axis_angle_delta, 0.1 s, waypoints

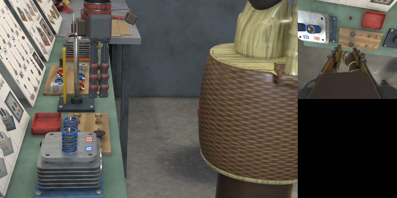R 456 312 161, 0 1 -100, 39 -92 -1, 41. Camera 225 1397 534, 9 -94 -34, -99 -11 5

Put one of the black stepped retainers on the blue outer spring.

position: -0.3 -2.3 -6.9; rotation: -0.90 -0.41 -0.14 0.8
